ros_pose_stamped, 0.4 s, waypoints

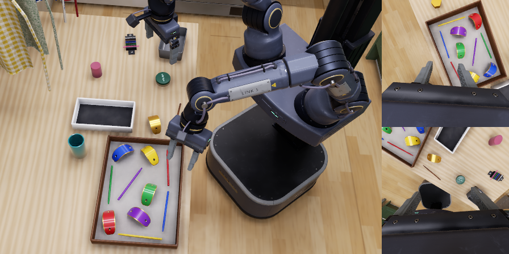R 492 -194 302, 0 0 -100, 0 -100 0, 110. L 627 97 195, 35 16 -92, 41 -91 -1, 55. Camera 991 521 1270, -36 -39 -85, -80 59 6
right_pose: {position: {x: 0.4921, y: -0.1944, z: 0.3024}, orientation: {x: 1.000, y: 0.000, z: -0.001, w: 0.000}}
right_gripper: {position: 0.1100}
left_pose: {position: {x: 0.6270, y: 0.0973, z: 0.1952}, orientation: {x: -0.958, y: -0.207, z: -0.192, w: 0.044}}
left_gripper: {position: 0.0546}

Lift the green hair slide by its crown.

right_pose: {position: {x: 0.4921, y: -0.1948, z: 0.3024}, orientation: {x: 1.000, y: 0.000, z: -0.001, w: 0.000}}
left_pose: {position: {x: 0.6964, y: 0.0485, z: 0.0939}, orientation: {x: -0.905, y: -0.302, z: -0.285, w: 0.096}}
